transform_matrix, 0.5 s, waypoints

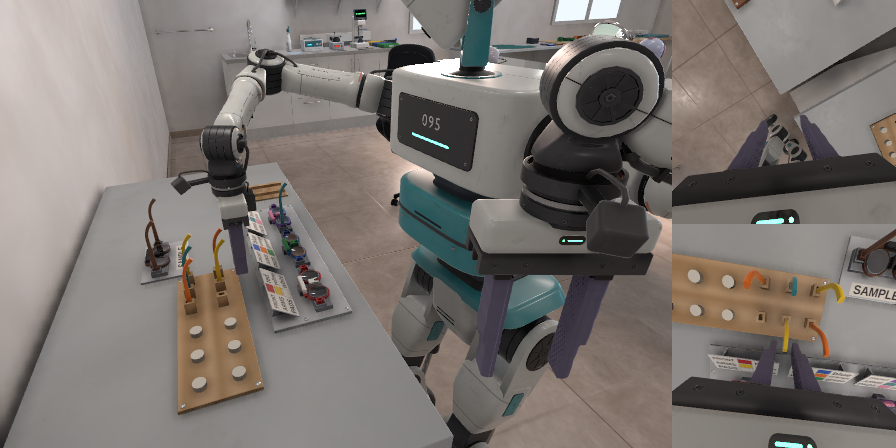R 476 -177 63, 2 -1 -100, -14 -99 0, 27. L 320 370 220, 0 0 -100, 87 -50 0, 60. Base. Camera 604 541 534, -39 -79 -48, -89 46 -3
right matrix: 0.990 -0.139 0.019 0.476 -0.139 -0.990 -0.007 -0.177 0.020 0.004 -1.000 0.063; gripper: 0.027
left matrix: 0.500 0.866 0.003 0.320 0.866 -0.500 0.004 0.370 0.005 0.001 -1.000 0.220; gripper: 0.060
base: 0.000 0.000 0.000

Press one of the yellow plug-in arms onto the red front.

right matrix: 0.990 -0.138 0.025 0.479 -0.138 -0.990 -0.003 -0.174 0.025 0.000 -1.000 0.062
left matrix: 0.507 0.862 0.003 0.321 0.862 -0.507 0.004 0.370 0.005 0.001 -1.000 0.220
